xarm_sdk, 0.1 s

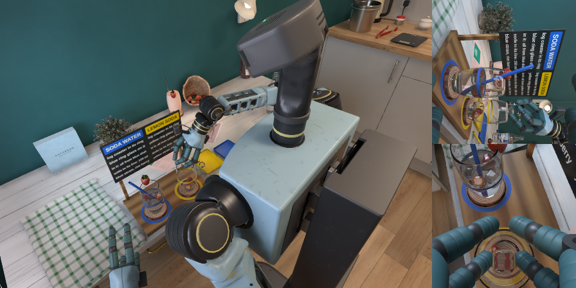R 433 0 178, 22 56 -80, 93 -36 0, 7, tips 18 -11 130, 19 12 129, -19 17 131, -19 -17 131. L 312 309 166, 86 -51 -7, 3 -8 100, 112, tips 19 66 131, 19 -66 131, -19 -66 131, -19 66 131. Base. Camera -126 384 823, 53 -54 -65, -73 -68 -4
right.set_servo_cartesian([432.7, -0.2, 178.3, -179.9, -36.7, 68.7])
right.set_gripper_position(55)
right.move_thumb(18.4, -11.5, 129.7)
right.move_index(18.6, 11.9, 129.4)
right.move_middle(-18.6, 17.0, 131.0)
right.move_ring(-18.6, -17.0, 131.4)
left.set_servo_cartesian([312.2, 309.0, 166.0, 94.0, -2.9, 59.2])
left.set_gripper_position(850)
left.move_thumb(18.6, 66.1, 131.1)
left.move_index(18.6, -66.1, 131.0)
left.move_middle(-18.6, -66.1, 131.0)
left.move_ring(-18.6, 66.1, 131.0)
base.move(0.0, 0.0, 0.0)

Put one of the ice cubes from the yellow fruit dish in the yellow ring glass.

right.set_servo_cartesian([432.5, -0.6, 176.0, -180.0, -36.9, 68.6])
right.set_gripper_position(0)
right.move_thumb(18.4, -4.5, 126.7)
right.move_index(18.6, 1.9, 124.4)
right.move_middle(-18.6, 0.0, 124.0)
right.move_ring(-18.6, 0.0, 124.4)
left.set_servo_cartesian([312.1, 308.7, 166.0, 93.9, -3.0, 59.2])
base.move(-0.2, -0.2, 0.0)
